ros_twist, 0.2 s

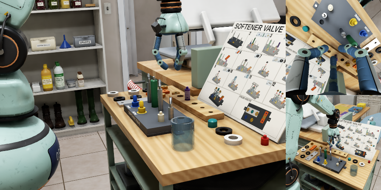R 432 41 164, 1 -1 -100, -30 95 -1, 28, tips 0 -22 147, 19 11 147, -19 11 147. Base. Camera 174 -890 340, 16 95 -26, 98 -19 -5

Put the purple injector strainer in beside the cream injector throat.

twist: {linear: {x: 0.139, y: 0.188, z: -0.068}, angular: {x: 0.01, y: 0.01, z: -0.68}}
gripper: {position: 0.028}
thumb: {thumb_x: 0.000, thumb_y: 0.000, thumb_z: 0.000}
index: {index_x: 0.000, index_y: 0.000, index_z: 0.000}
middle: {middle_x: 0.000, middle_y: 0.000, middle_z: 0.000}
cmd_vel: {linear: {x: 0.000, y: 0.000}, angular: {z: 0.00}}
